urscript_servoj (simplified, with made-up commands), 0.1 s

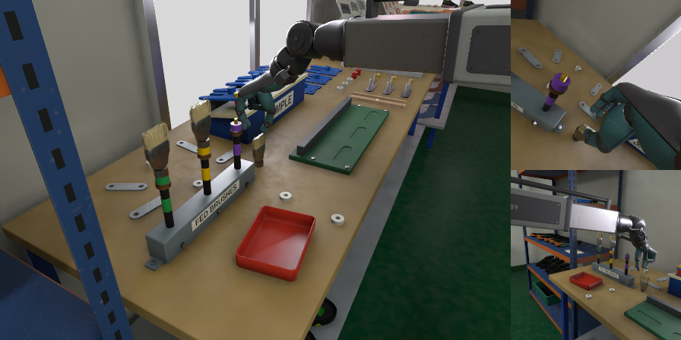R joints 14 82 147 13 -47 -20, 763 -138 119, 0 1 -100, 100 0 0, 32, tips 15 24 122, 24 71 123, 6 71 123, -9 31 78, -18 32 70. Torso joints 702. Camera 382 533 480, 42 -74 -53, -87 -49 0
servoj([0.2529, 1.4369, 0.147, 0.2217, -0.8173, -0.3553])
rq_move(167)
set_thumb([0.015, 0.024, 0.122])
set_index([0.024, 0.071, 0.123])
set_middle([0.006, 0.071, 0.123])
set_ring([-0.009, 0.031, 0.078])
set_little([-0.018, 0.032, 0.070])
set_torso([0.702])

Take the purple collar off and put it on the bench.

servoj([0.2015, 1.4953, 0.133, 0.1740, -0.8655, -0.2732])
set_ring([-0.009, 0.031, 0.077])
